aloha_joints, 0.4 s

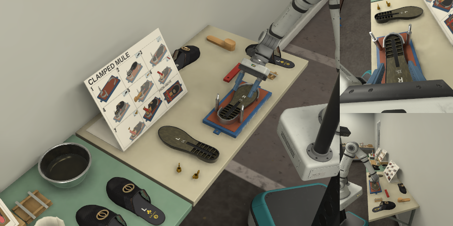R joints -38 18 136 64 50 37, 242 338 85, -44 53 -72, 79 61 -3, 60. Torso joints 474. Base. Camera -956 851 1156, 72 -13 -68, -18 -98 0
[-0.664, 0.313, 2.376, 1.122, 0.872, 0.653, 0.54, 0.474, 0.000, 0.000, 0.000]

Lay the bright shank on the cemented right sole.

[-0.573, 0.226, 2.435, 1.116, 0.752, 0.853, 0.24, 0.474, 0.000, 0.000, 0.000]
